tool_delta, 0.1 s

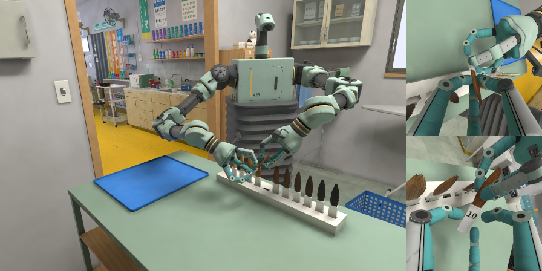R 153 373 762, 78 51 -36, -17 -38 -91, 34, tips 0 -29 133, 18 12 132, -20 12 132. L 194 339 778, -62 76 18, -71 -64 30, 5, tips 0 12 147, 8 -6 146, -8 -6 146. Base. Camera 487, -1 29 96, 100 3 0

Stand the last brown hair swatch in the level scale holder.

R499500493500500500511t500499500i508504501m495503501 L497500492504500508495t500492496i493508495m508506495 B500500500
